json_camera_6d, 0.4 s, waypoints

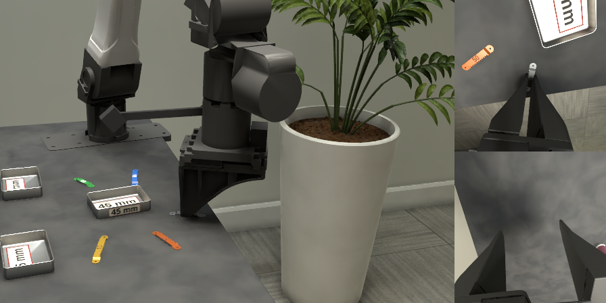R -581 60 466, 0 92 40, 84 -21 49, 75. L -50 68 789, -5 93 37, 9 -37 93, 7. Camera 369, 4 -93 -37
{"right": {"position": [-0.581, 0.060, 0.466], "rotation": [-0.535, -0.339, 0.774, 0.845, -0.210, 0.492], "gripper": 0.075}, "left": {"position": [-0.050, 0.068, 0.789], "rotation": [-0.995, -0.074, 0.062, 0.085, -0.366, 0.927], "gripper": 0.007}}

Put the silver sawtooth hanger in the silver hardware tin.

{"right": {"position": [-0.581, 0.060, 0.466], "rotation": [-0.535, -0.339, 0.774, 0.845, -0.210, 0.492], "gripper": 0.075}, "left": {"position": [-0.051, 0.066, 0.790], "rotation": [-0.995, -0.074, 0.061, 0.085, -0.367, 0.926], "gripper": 0.003}}
